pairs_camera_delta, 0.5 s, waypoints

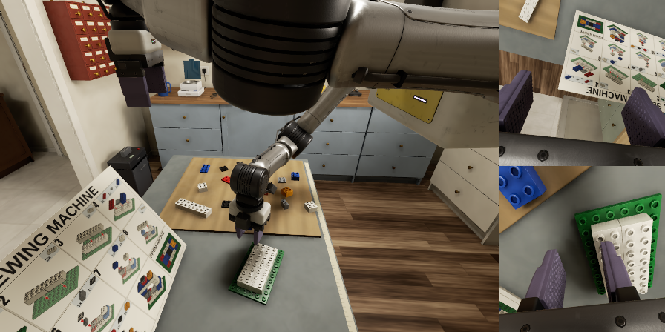R 1 183 649, 0 87 50, 90 22 -38, 39. L -191 -139 453, 0 86 50, 3 50 -86, 94. Base. Camera 549, 0 -87 -50

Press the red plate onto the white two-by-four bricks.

R: position x=-46 y=-103 z=+159 rotation rx=+0.0 ry=+7.3 rz=+4.4 grip=+36 | L: position x=+0 y=+0 z=+0 | base forward=+0 left=+0 turn_left=+0.0
